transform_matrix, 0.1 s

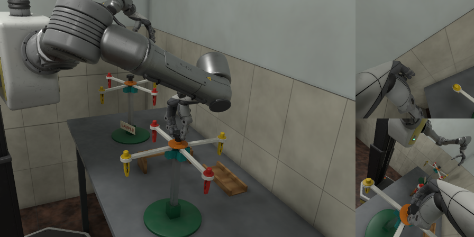R 322 -519 309, -1 0 -100, 5 100 0, 26, tips 15 28 134, 25 69 135, 7 71 136, -11 44 63. L 658 229 432, 0 0 -100, -100 0 0, 104, tips 9 10 133, 25 -112 135, 7 -113 135, -11 -113 131. Base. Camera -200 -1175 705, 57 72 -39, 80 -60 5
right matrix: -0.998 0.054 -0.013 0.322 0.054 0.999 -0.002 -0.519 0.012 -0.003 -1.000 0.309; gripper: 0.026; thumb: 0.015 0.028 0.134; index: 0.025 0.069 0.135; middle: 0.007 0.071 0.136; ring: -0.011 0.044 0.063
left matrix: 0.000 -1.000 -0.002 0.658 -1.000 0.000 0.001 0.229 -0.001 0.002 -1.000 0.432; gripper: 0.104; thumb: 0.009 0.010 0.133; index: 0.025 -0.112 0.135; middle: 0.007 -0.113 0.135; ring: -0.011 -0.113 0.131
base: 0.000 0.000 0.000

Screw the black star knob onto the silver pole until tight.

right matrix: -0.852 0.524 0.003 0.322 0.524 0.852 -0.003 -0.518 -0.004 -0.001 -1.000 0.309; gripper: 0.011; thumb: 0.017 0.054 0.126; index: 0.024 0.058 0.131; middle: 0.006 0.055 0.130; ring: -0.011 0.045 0.061
left matrix: 0.000 -1.000 -0.002 0.658 -1.000 0.000 0.000 0.230 0.000 0.002 -1.000 0.432
